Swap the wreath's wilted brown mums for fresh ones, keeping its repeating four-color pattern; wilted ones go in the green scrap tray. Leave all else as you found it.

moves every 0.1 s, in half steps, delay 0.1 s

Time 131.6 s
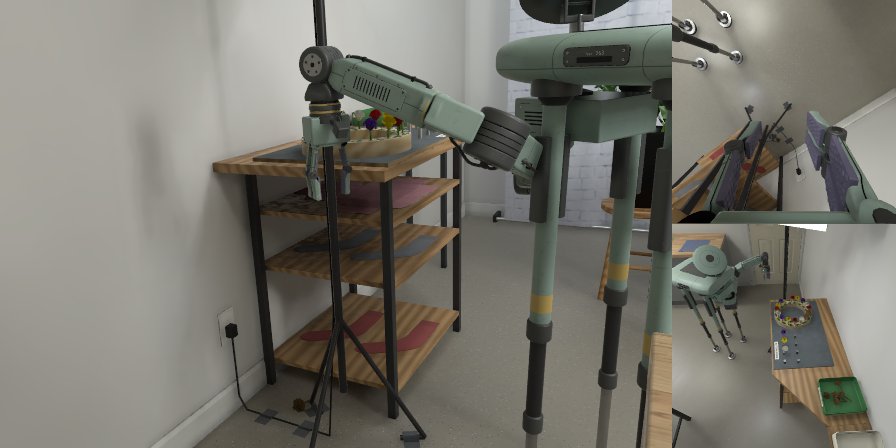C516 R493563534500600500408500460056e569538499

R500542500e500542500
R500544500e500544500
R500546500e500544500
R500544500e500544500
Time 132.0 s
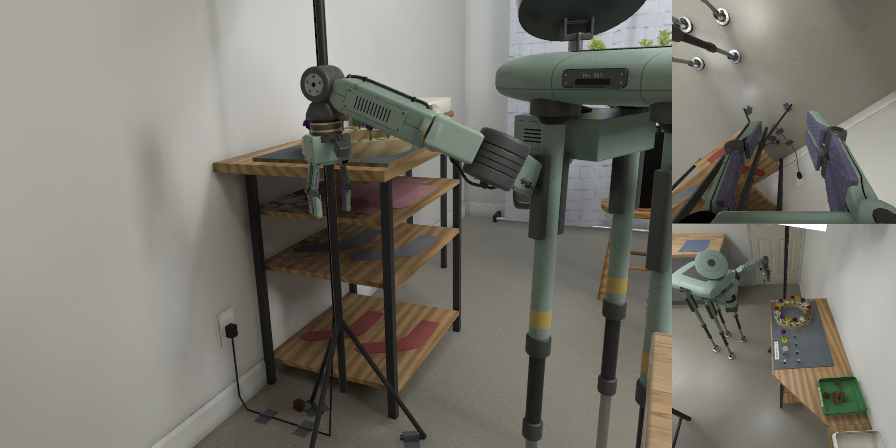C516 R493572534500600500408500460056e569547499

R500542500e500542500
R500540500e500542500
R500542500e500542500
R500540500e500540500
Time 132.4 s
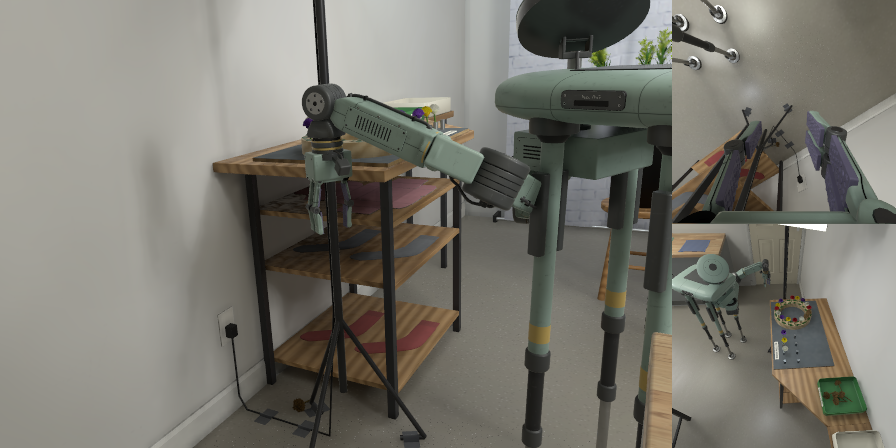C516 R493581534500600500408500460056e569555499

R500536500e502536501
R500528500e499534504
R498520499e499524504
hold
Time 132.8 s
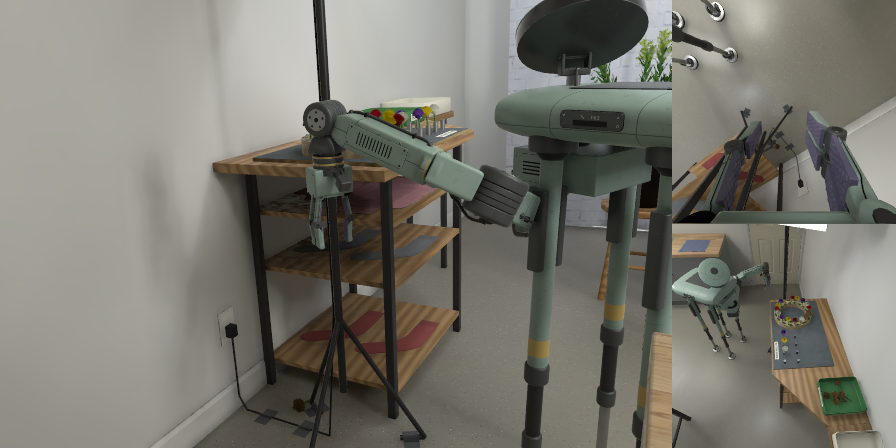C516 R493588534500600500408500460056e569563500

hold
hold
hold
hold
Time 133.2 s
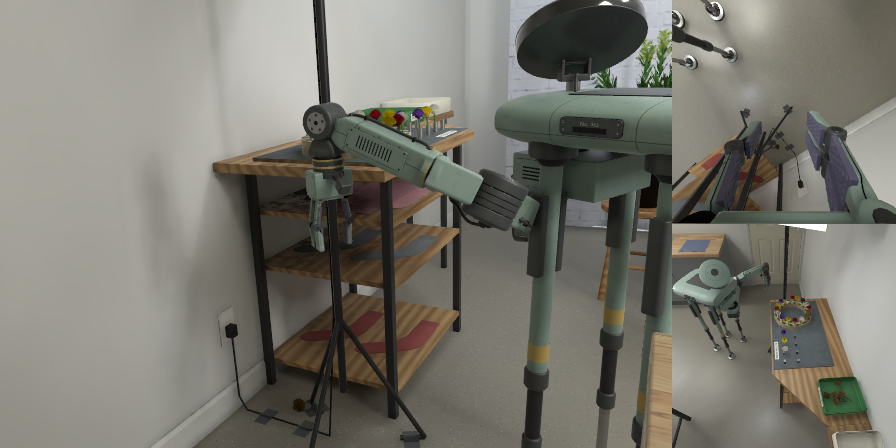C516 R493589534500600500408500460056e569564500

hold
B500501500
B501504500
B502508500
B503512500
B503515500
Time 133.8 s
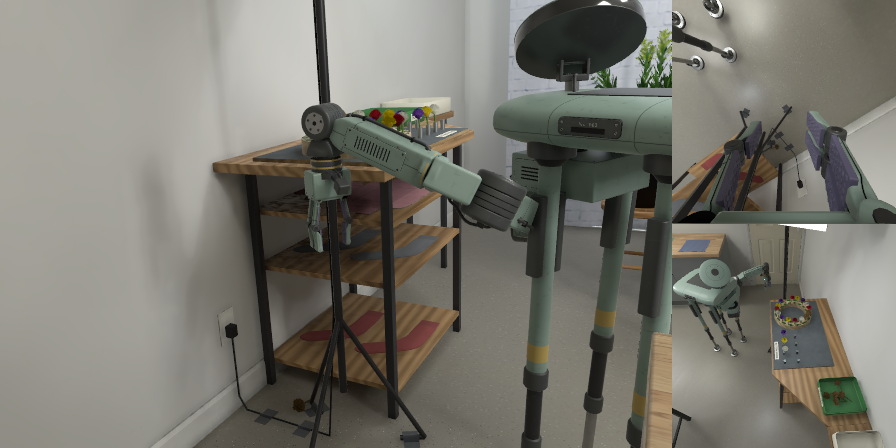C516 R492589533500600500408500460056e567564499

B504519500
B504522500
B505525500
B506528499
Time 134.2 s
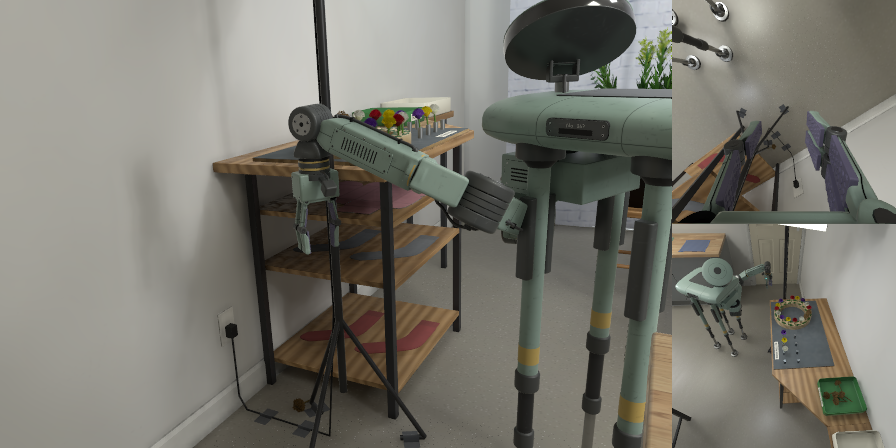C516 R485589530500600500408500460056e561564497

B507531499
B507534500
B507536500
B508538500
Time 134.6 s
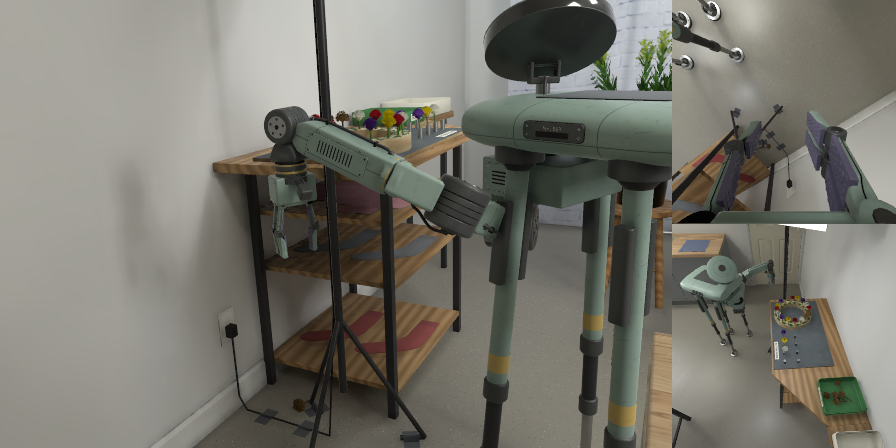C516 R473589526500600500408500460056e549564492

B509541499
R500502500 B509542500
B509544500
B510546500
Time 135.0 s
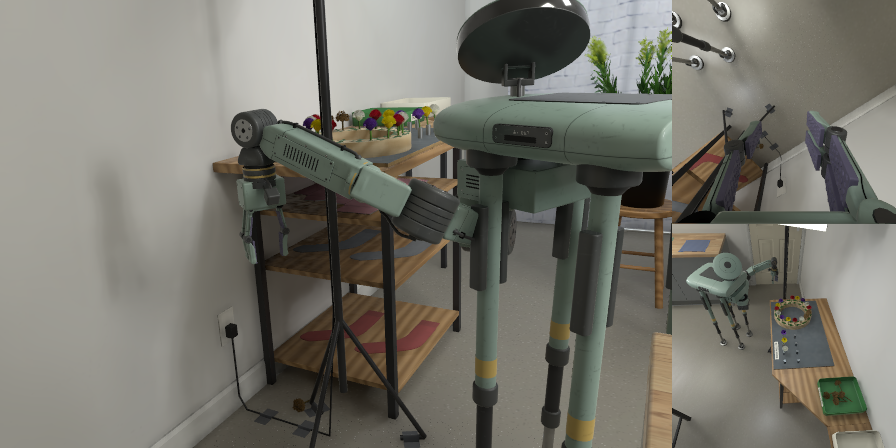C516 R458589520500600500408500460056e533564486

B510547499
B510547499
B510548500
B511549500
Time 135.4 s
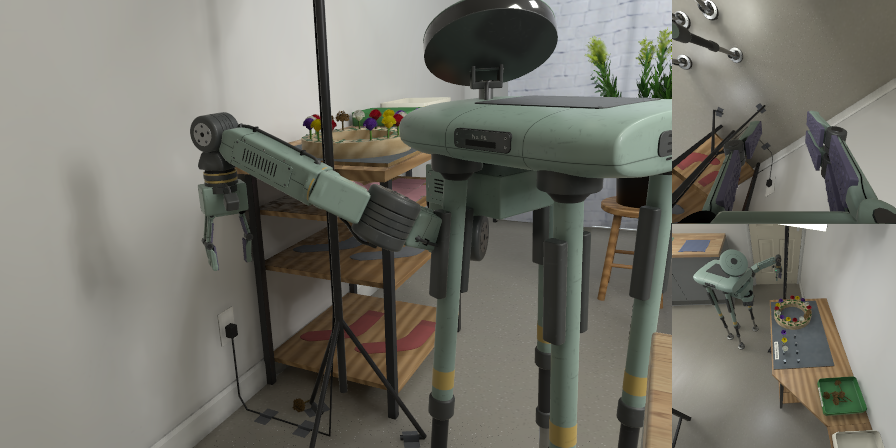C516 R440589513500600500408500460056e515564479

B510547500
B510547499
B510546500
B510546500
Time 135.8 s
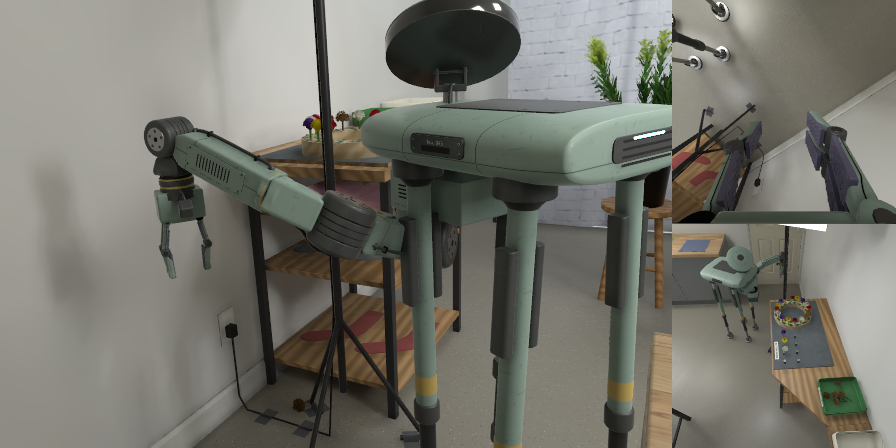C516 R421589506500600500408500460056e497564472

B509545500
B509544499
B509542500
B509540500
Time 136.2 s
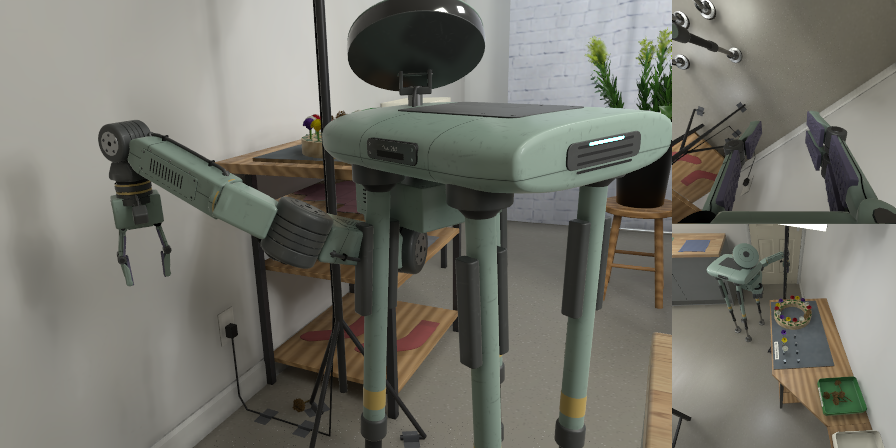C516 R403589499500600500408500460056e479564465

B508538500
B507535499
B507532500
B506530500
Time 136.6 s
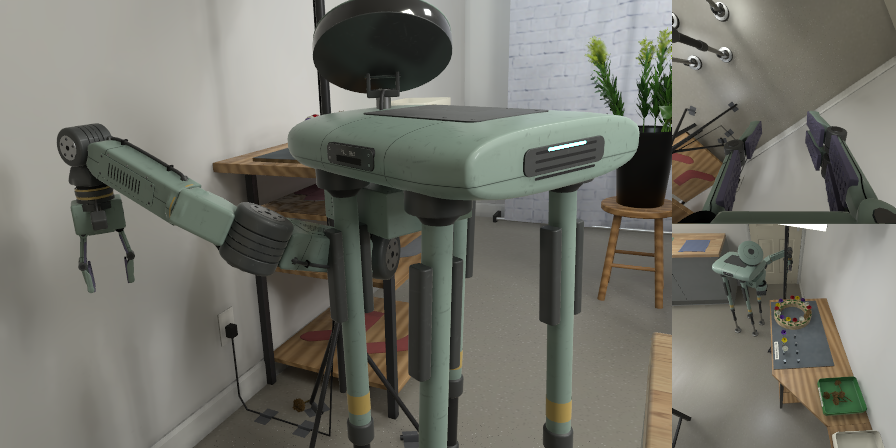C516 R388589494500600500408500461056e464564460

B506527500
B505524499
B505521500
B504517500
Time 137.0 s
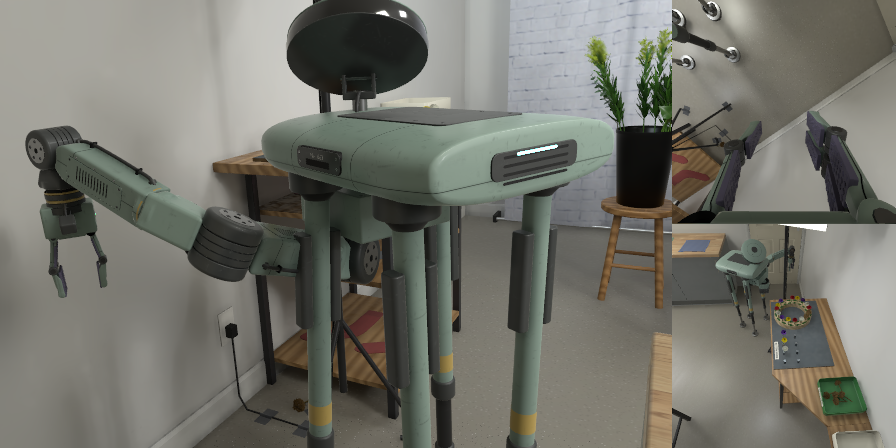C516 R377589490500600500408500461056e453564456

B503514500
B502511500
B501507500
hold
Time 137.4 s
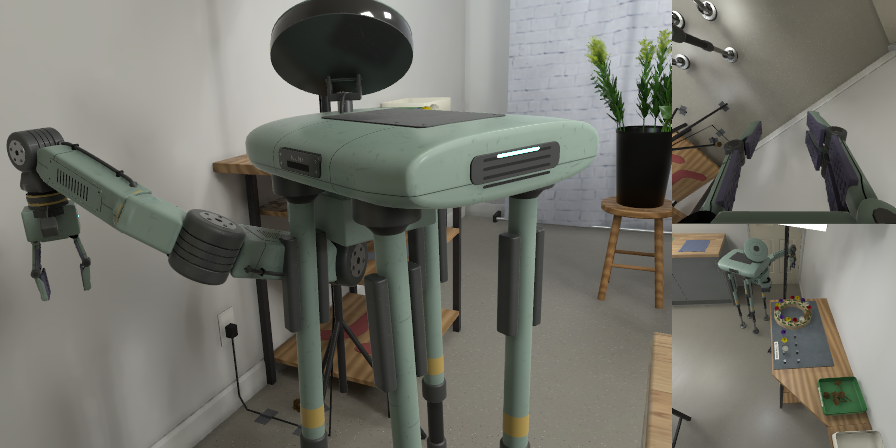C516 R371589488500600500408500461056e447564453

hold
hold
hold
R500502524500504500500
R500504553502506501500e489496509
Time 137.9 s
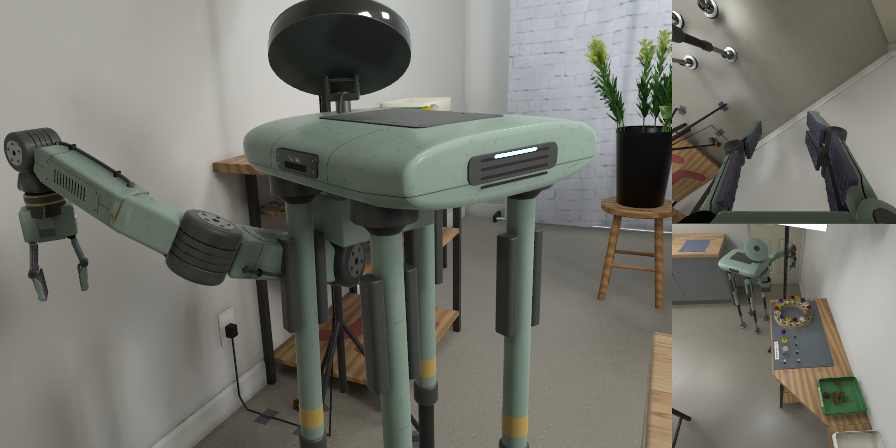C516 R371589487500600500408500461056e446564453

R499508584502510501500e482486519
R500508601503514502500e473488525
R503514618504516501500e460498531
R505516619504516501500e460502531
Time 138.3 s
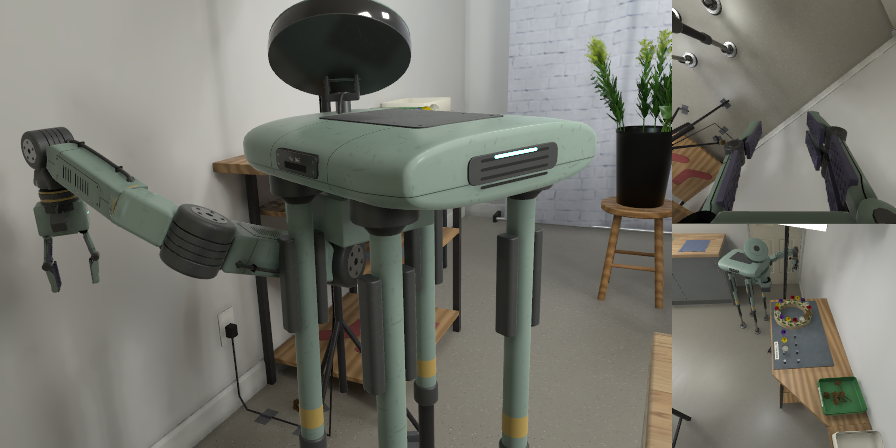C516 R371591502499600501406500467056e443563457

R509524619504516501500e458504534
R513530617504516501500e458508534
R516538609504516501500e460514531
R521544608504516501500e460516531
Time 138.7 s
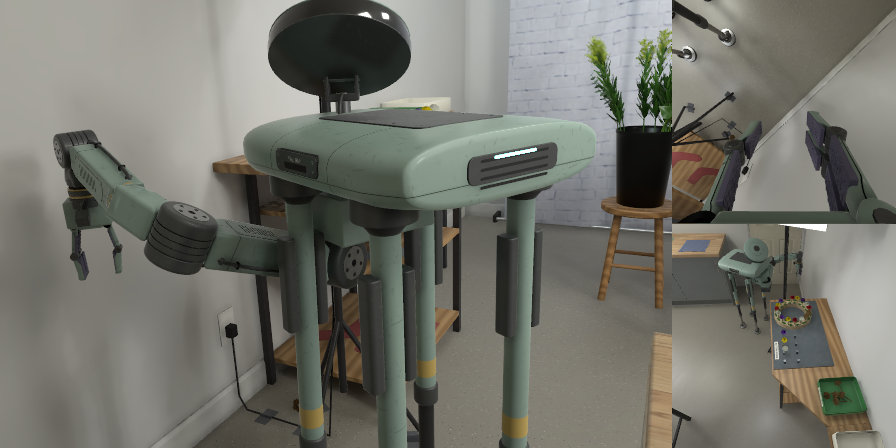C516 R373595526499600504403500478056e434563464

R526552604504516501500e464520529
R530558599506516502500e464524529
R534564593506516502500e468526527
R537570588504516501500e468530527
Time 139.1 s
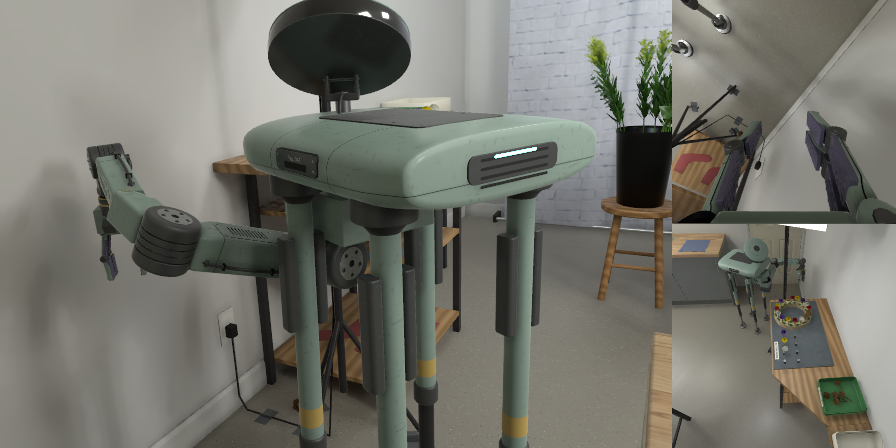C516 R378605548499600506401500489056e426567470

R544576582504516501500e468534527
R544578575506516499500e471534526
R545582573506516499500
R545584573504516501500
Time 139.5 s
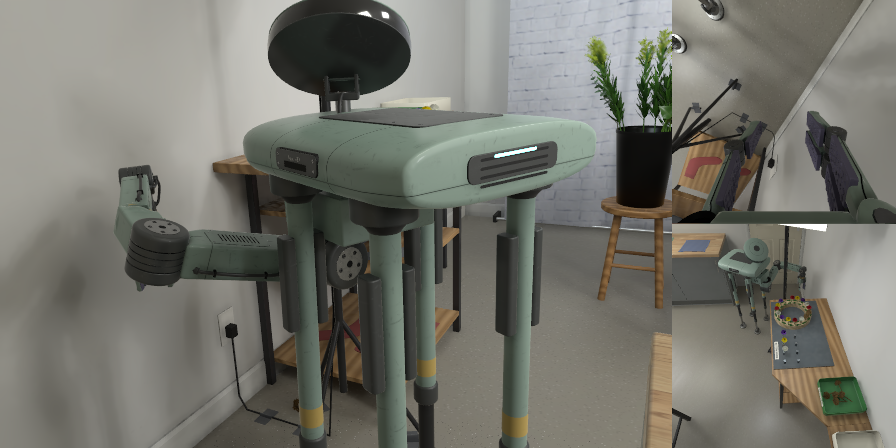C516 R387621565500600509400500501056e420573476

R546580572504516501500
R549580571506516499500e470536540
R546582572506516499500
R546582572504516501500
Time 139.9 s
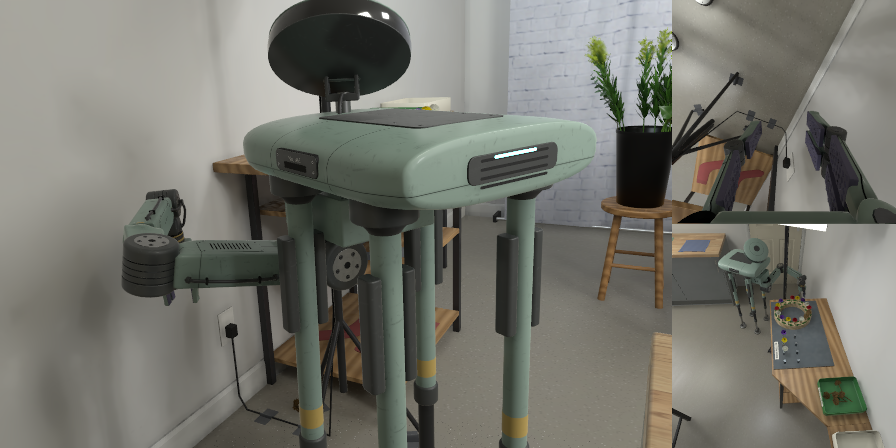C516 R397638580502599512401500512056e413581484

R548584573504516501500
R547582570504516501500e474540560
R548582573506516499500e477540564
R546582574504516498500
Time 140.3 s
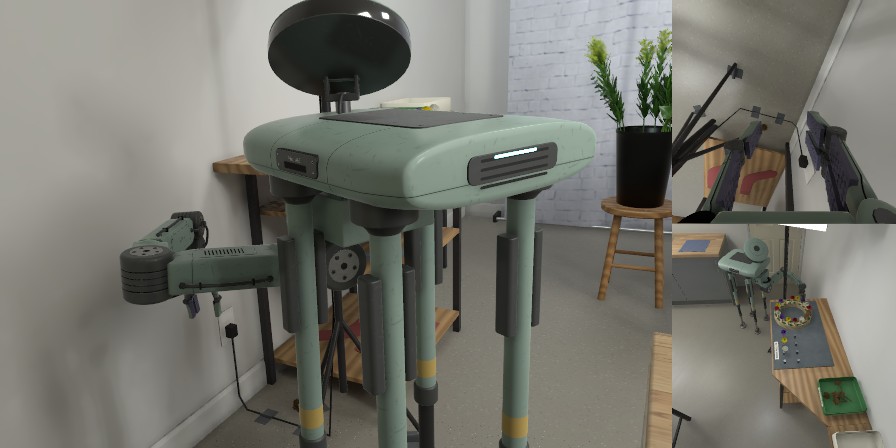C516 R406655594503599514403500523056e407590495

R546580572504514498500
R546582572504514501500
R546582572504516501500
R548584573506516499500e496550574
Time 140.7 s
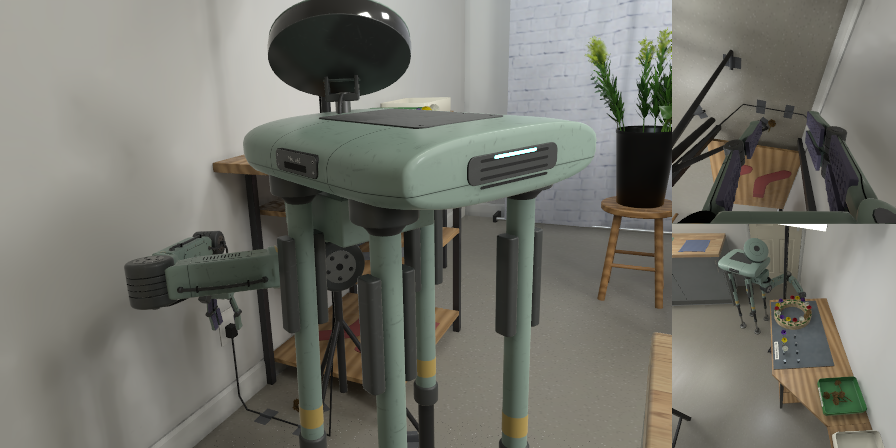C516 R416671609506599516406501534056e403600510

R546584572506516499500e500548575
R546580572506516499500e505548575
R546580572503516499500
R546580572503516499500
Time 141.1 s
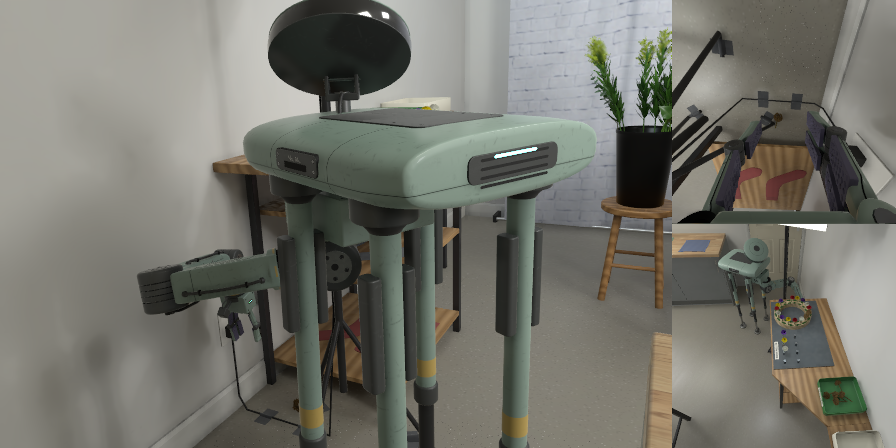C516 R426689624509598518411501545056e403610526

R546580572506516499500
R545582573506516499500e528554574
R545582573506514499500e533548577
R545584573506514499500e538546581
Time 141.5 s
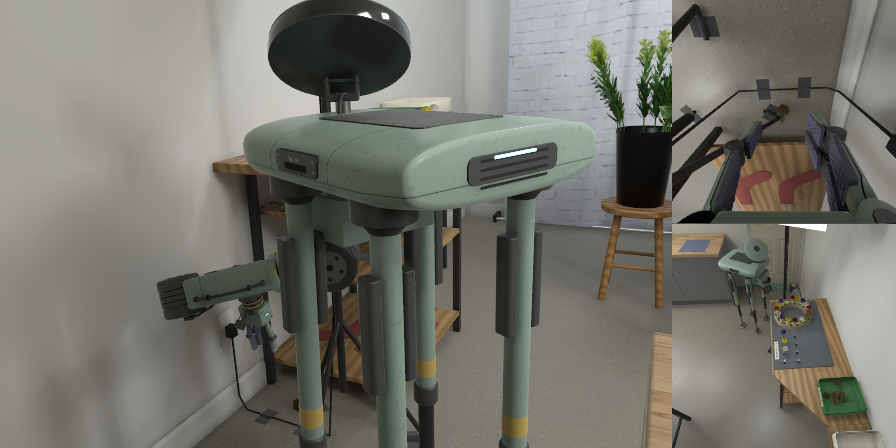C516 R435705638513597518416501555056e408621542

R543580569504514498500
R542576567504514498500
R535560555503512499500
R524542540504508501500
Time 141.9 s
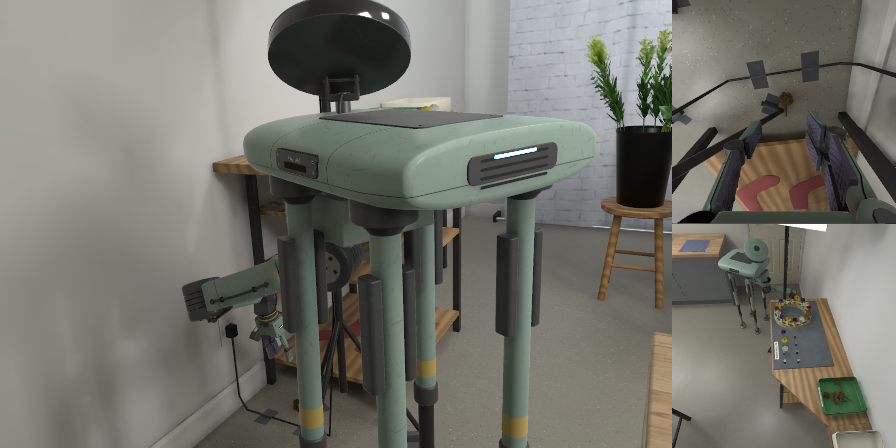C516 R445722653516597519423501563056e417631558

R509520523
hold
R497500501500500500500
hold
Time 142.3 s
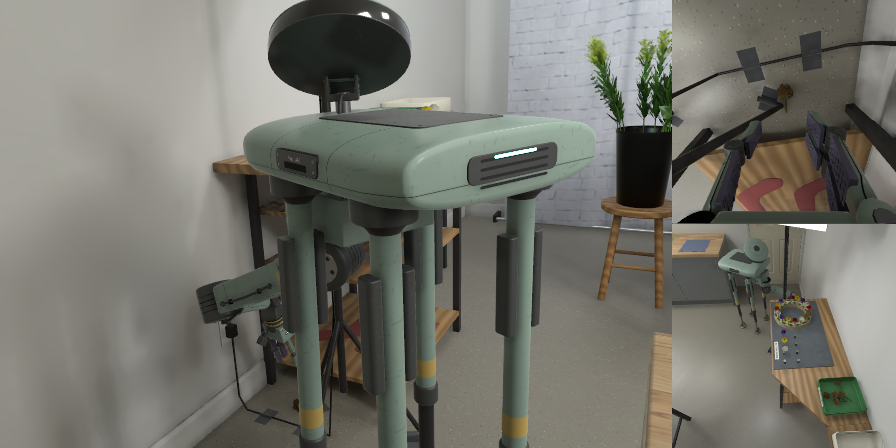C516 R448728658517597520425500566056e421635564

R500498500
R500500500
R500508500e499504502
R500522500e499518502
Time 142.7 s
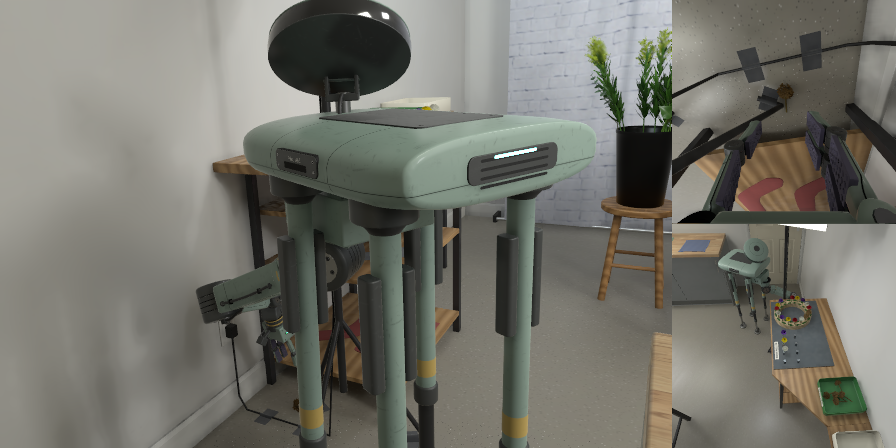C516 R448728658517597519425500566056e421635564

R500536500e498534499
R500548500e501548498
R500560500e504554501
R500554500e503550499
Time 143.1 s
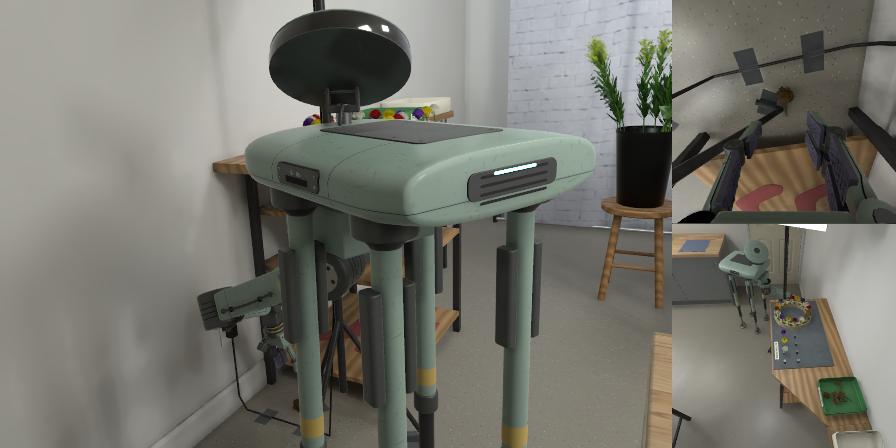C516 R448735658517597519425500566056e421641564

R500550500e500546500
R500544500e498546499
R500546500e498546499
R500548500e500548500
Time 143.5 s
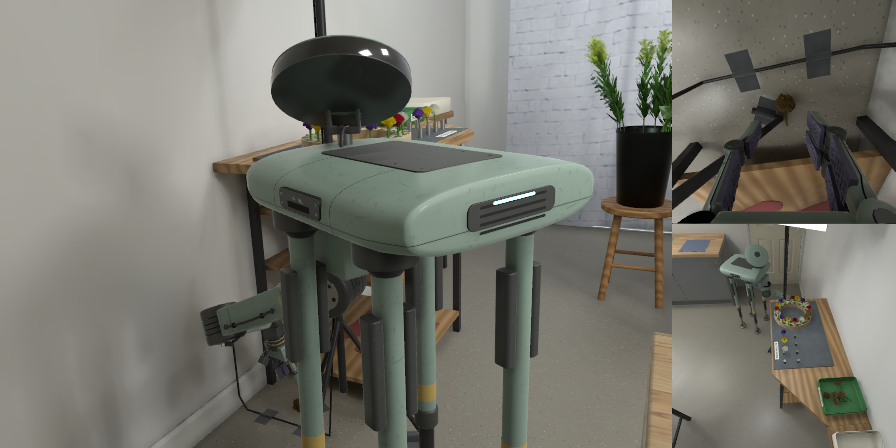C516 R448745658517597519425500566056e422651564

R500546500e500546500
R500538500e498542499
R500528500e495534497
hold
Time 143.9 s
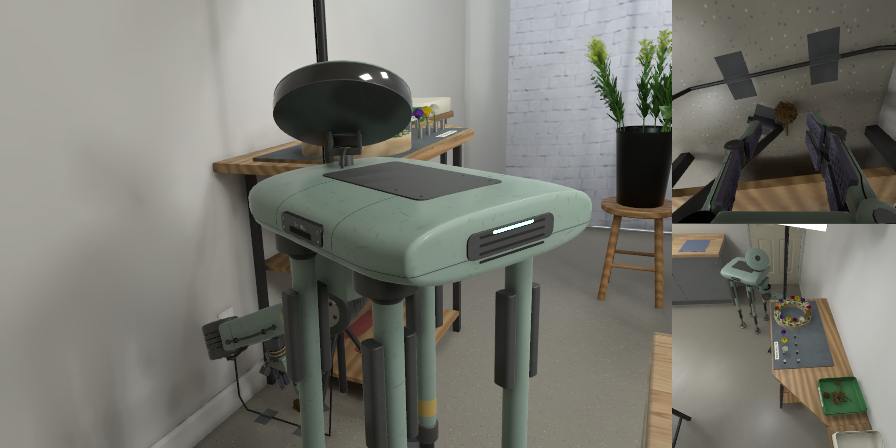C516 R448755658517597519425500566056e422661564

hold
hold
hold
hold
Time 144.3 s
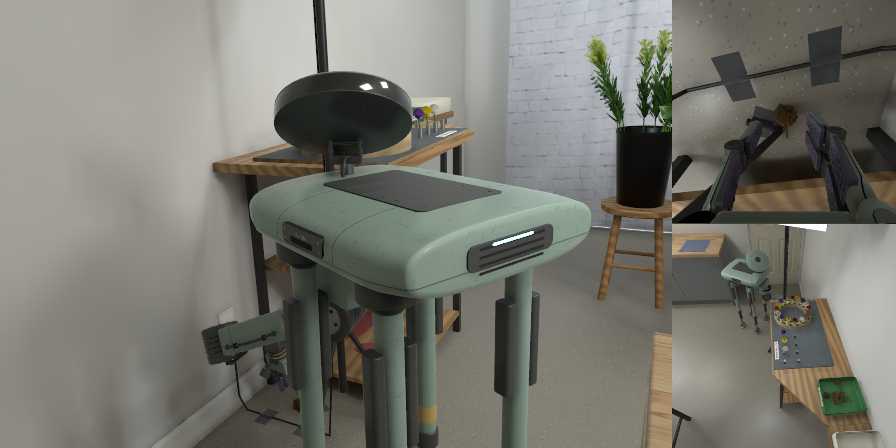C516 R448756658517597519425500566056e421663564

R504520508
R509538516
R514554519
R511554519
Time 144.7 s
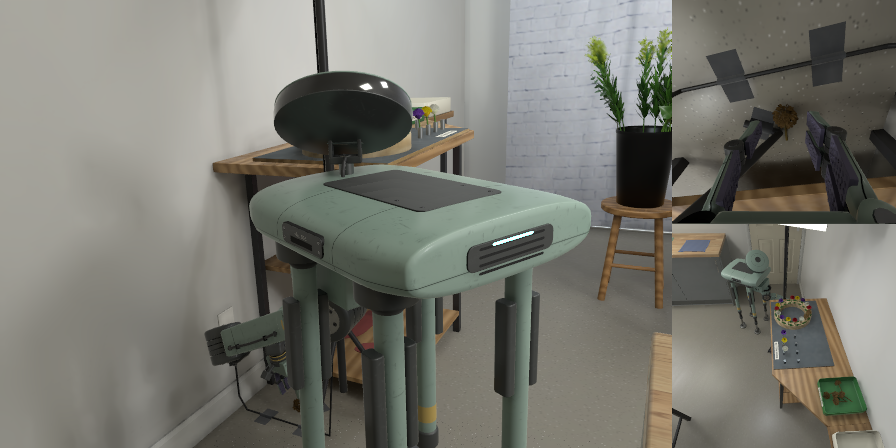C516 R449760659517597519425500566056e423665566

R512552515
R509544511
R507538507
R506534506
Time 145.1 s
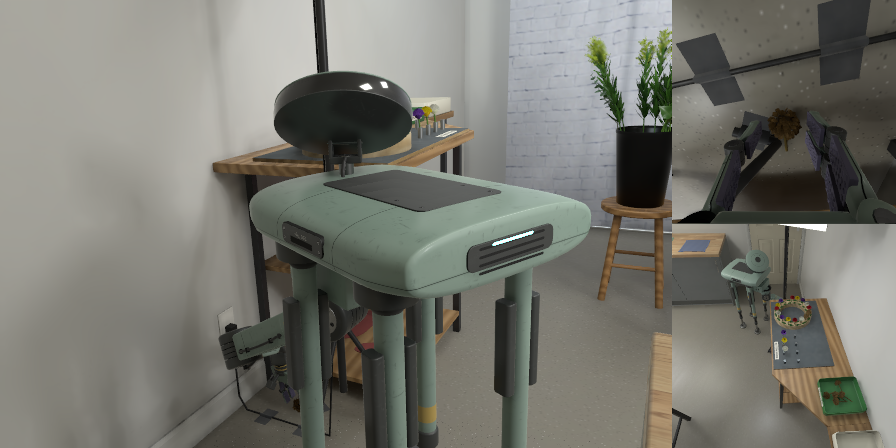C516 R451770663517597519425500566056e430671571

R504520505
hold
R500500500
hold
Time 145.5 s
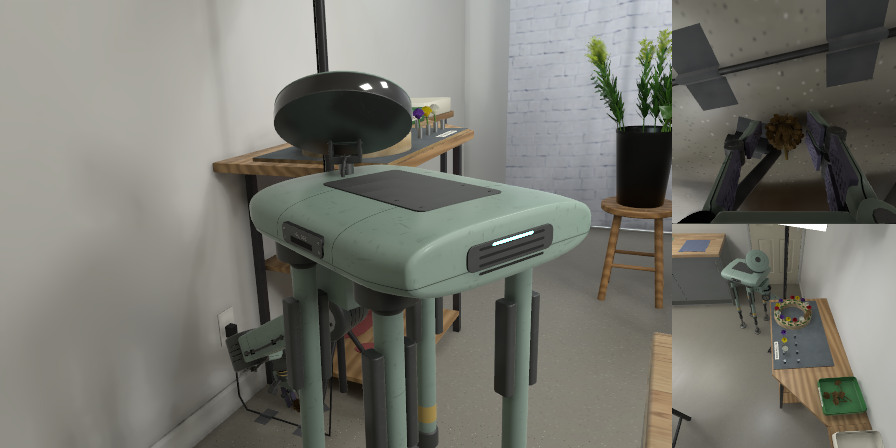C516 R452775664517597519425500566056e433673572

R500500500500500500473
R500500500
hold
hold
hold
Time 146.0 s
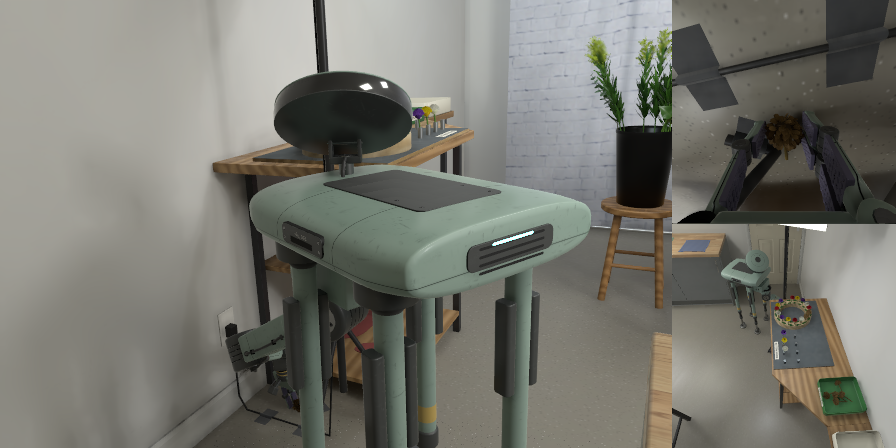C516 R452775664517597519425500566041e433673572

hold
hold
hold
R500498500e494492501
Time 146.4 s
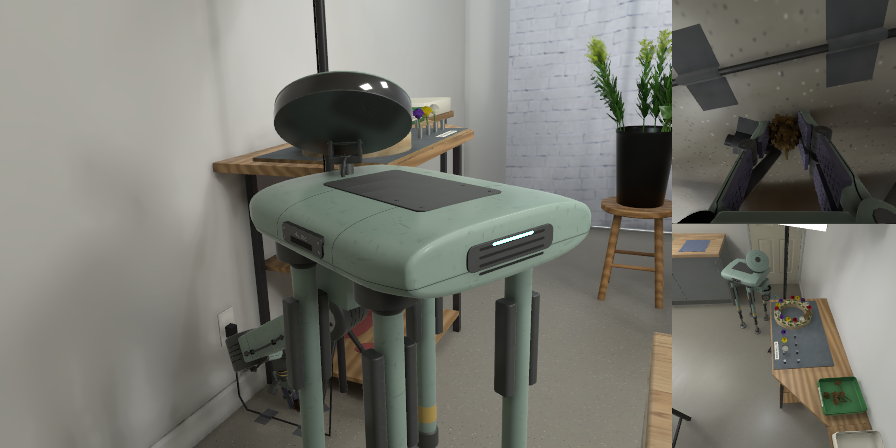C516 R452775664517597519425500566034e433673572

R496480495
R491458492
R486434488500500500496
R487422484e454458472
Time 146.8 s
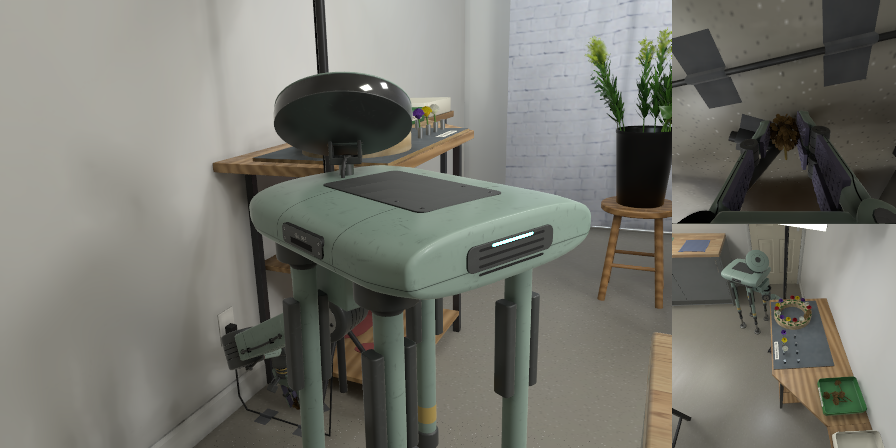C516 R451770663517597519425500566031e430670571

R485412483e452452470
R485414483e458454472
R487430487
R489450491
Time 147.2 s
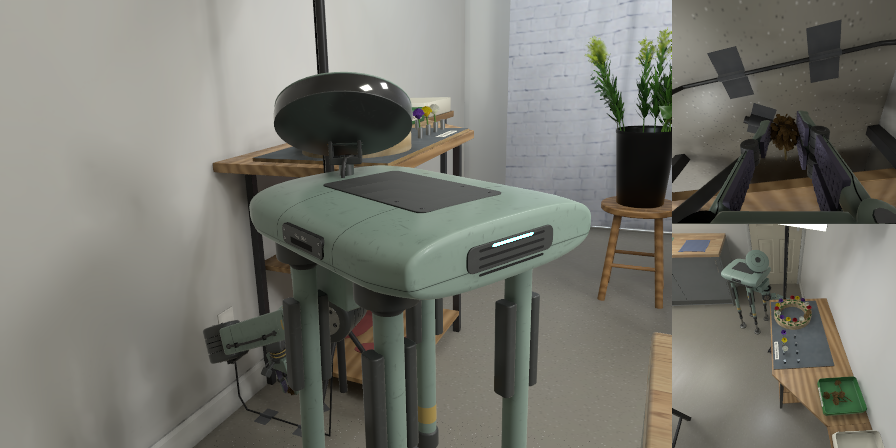C516 R448754659517597520425499566031e421662565

R496474495
R499490497
hold
R500500500
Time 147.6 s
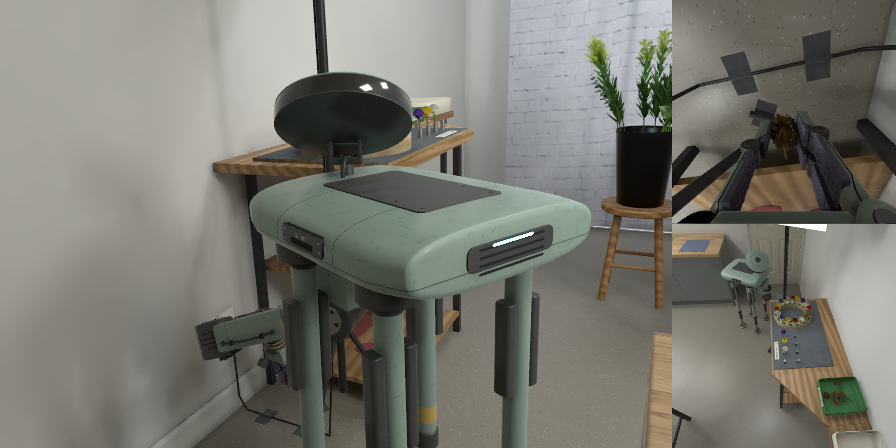C516 R447747658517597519425500566030e418659562

R498498499
R493482488500496500500
R487460477500492500496
R478434461500488500508e465460455
R473416451497484501500
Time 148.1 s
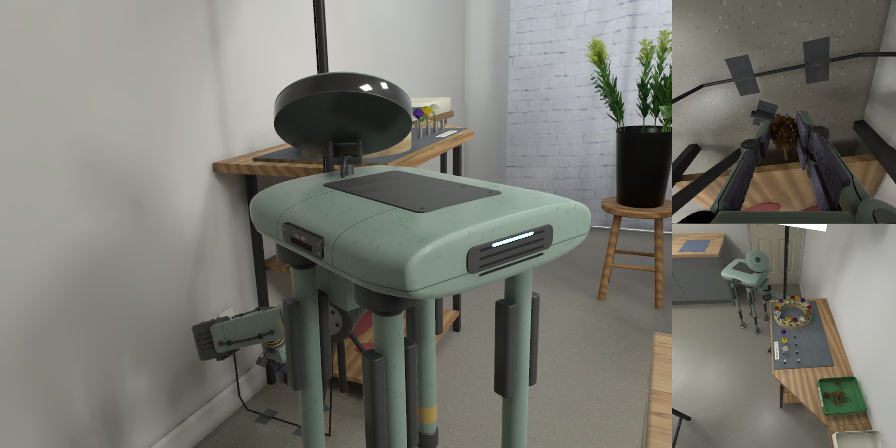C516 R446743656516597520423500564030e416657559

R470408441497482501500
R469410438497482501500
R467408434497482501500e469448428
R468408433497482501500e473442429
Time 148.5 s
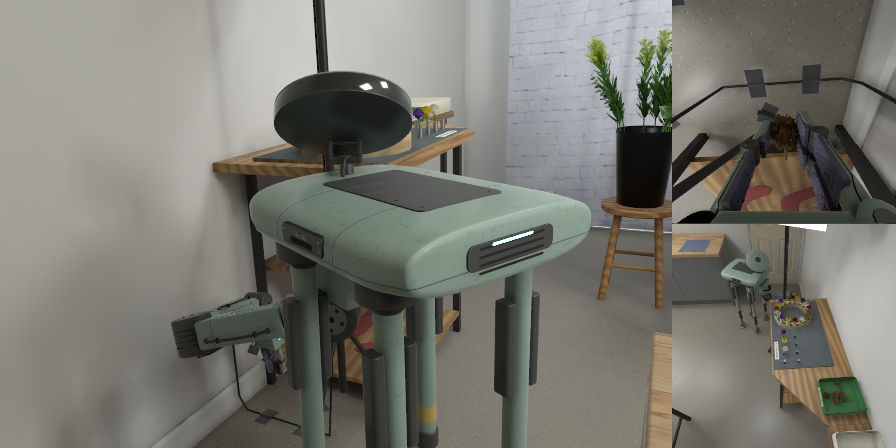C516 R440725644513597521416499555030e408647546

R467412430497484501500e478444425
R466414429498484499500e485450422
R467418427497482498500
R465418426496482499500
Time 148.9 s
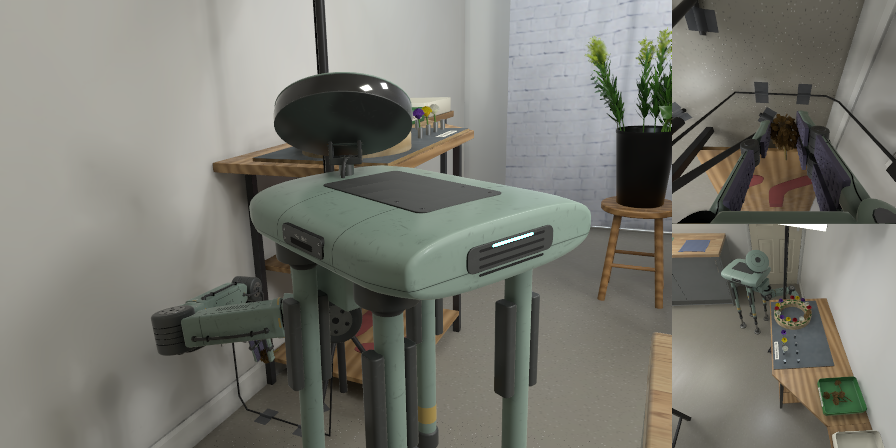C516 R433707630510597522410499544030e403636530

R466418424497482501500
R465416423497482501500e504450416
R466418424498482499500
R465418426498482499500
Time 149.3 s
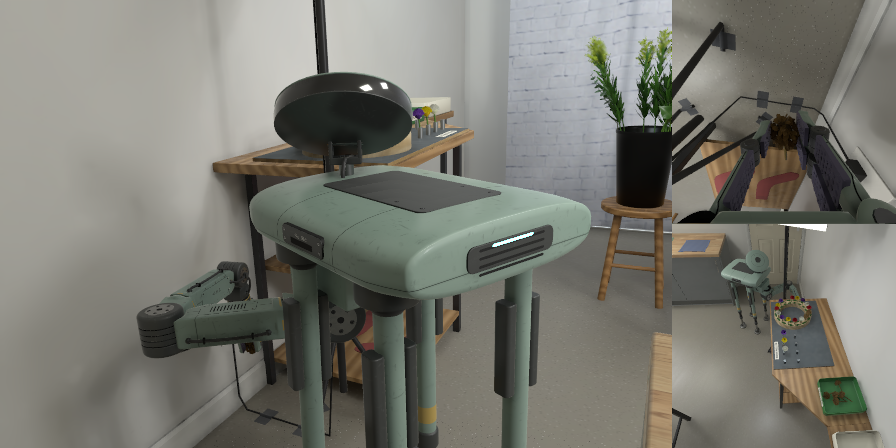C516 R426691615507597522405499532030e403627513

R466418424497482498500e520456424
R466416424496482499500e524448425
R465416426497482501500
R465416423497482501500
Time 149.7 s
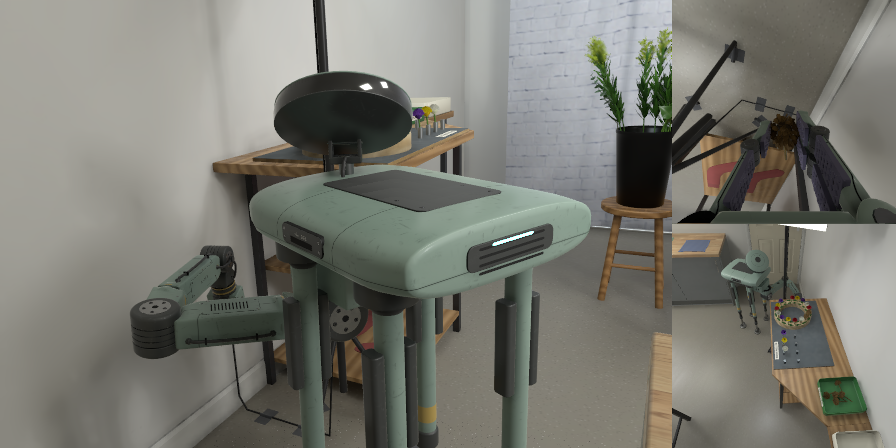C516 R419674600504598521402500520030e407617497

R465416423498482499500
R465418423498482499500e539464435
R465418426498482499500e540462440
R465416426496482499500e540464445
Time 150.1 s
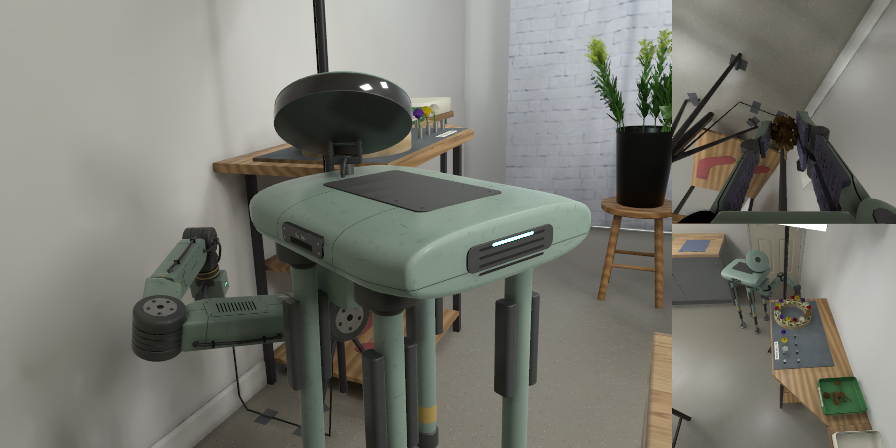C516 R412657584501598521400500507030e414610482

R465418426496482499500e540466452
R465418423498482499500e542468456
R465418426498482499500e541472457
R465416423498482499500e541468465
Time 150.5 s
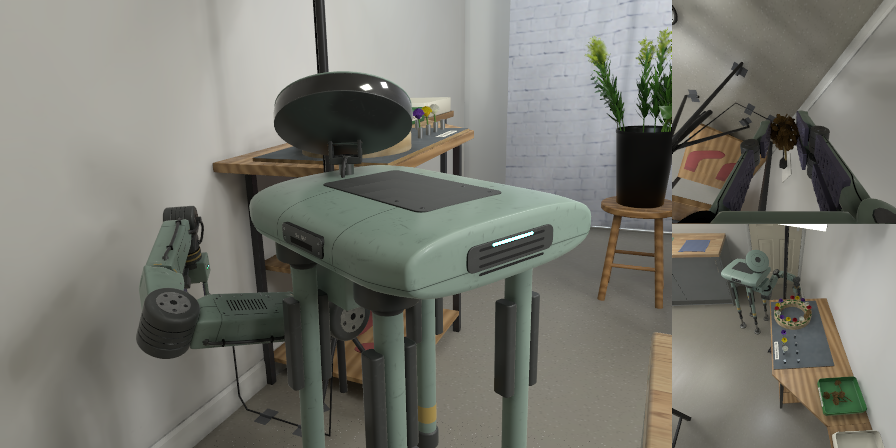C516 R405640569499598519400500494030e422604471

R467420427497484501500
R467424430497484501500
R475440444498486499500
R482458462498490499500
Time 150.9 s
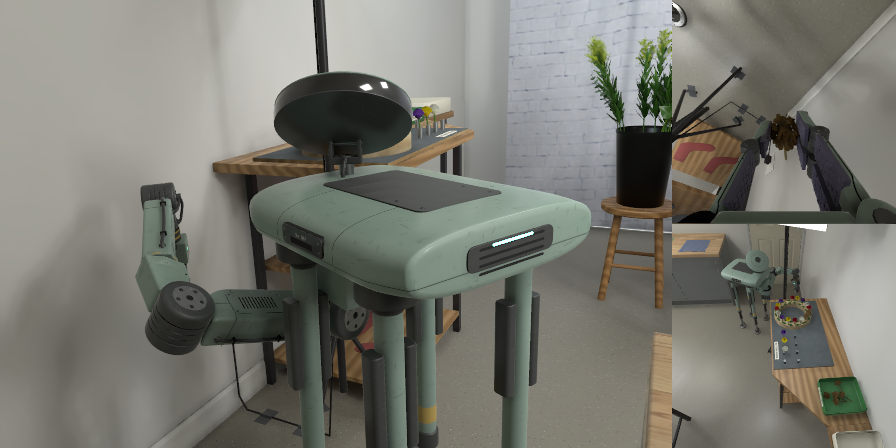C516 R398624554496598518402500482030e430598465

R490478479
hold
hold
hold
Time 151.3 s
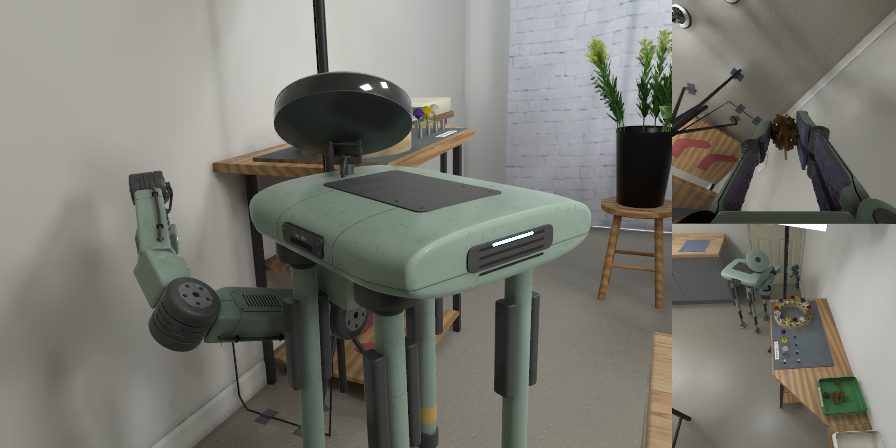C516 R396618548496598517403500478030e432596463

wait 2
B499498500
B498495500
R500498500 B496490500
B494486500
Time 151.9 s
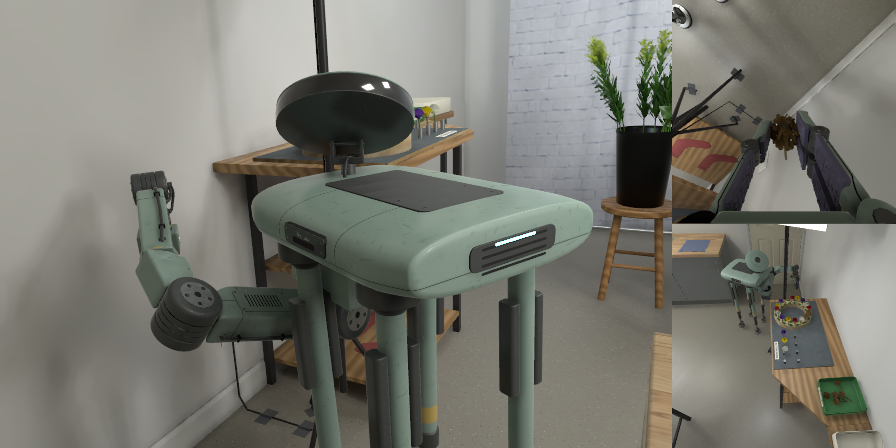C516 R397618549496598517402500478030e433596464

B493482501
B491479501
B490475501
B488472501
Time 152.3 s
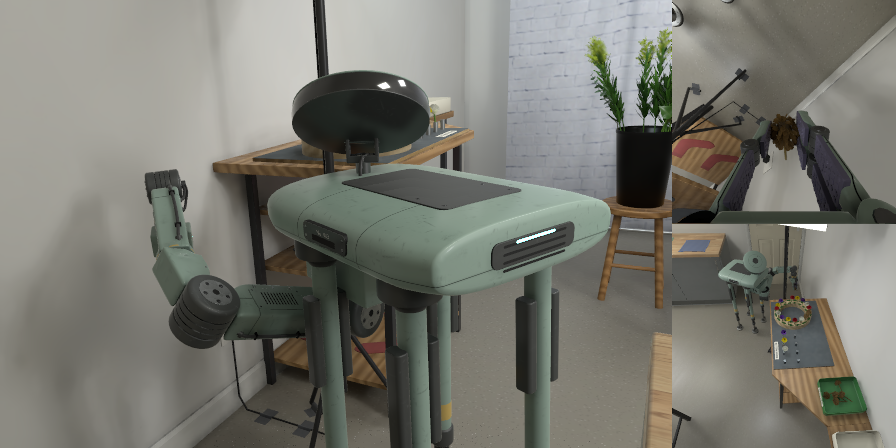C516 R405618550496598517403500478030e440596465

B487469501
B486466501
B485462501
B484460501
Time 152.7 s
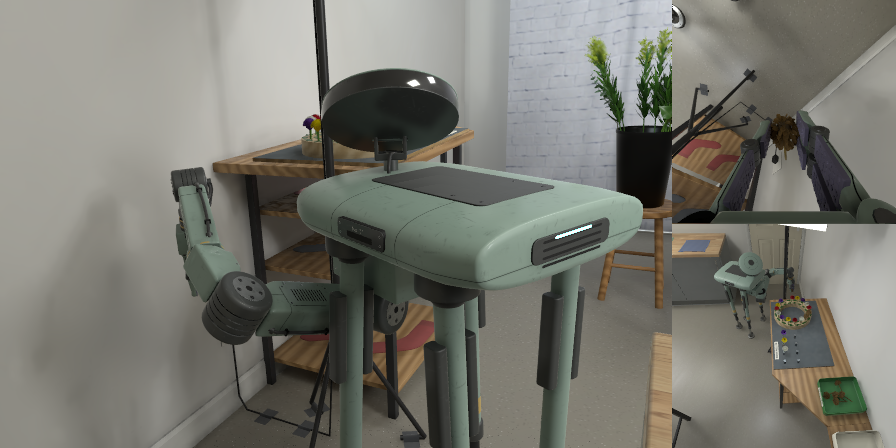C516 R419618552496598517403500477030e453596467

B483459501
B482456501
B481455501
B481454502
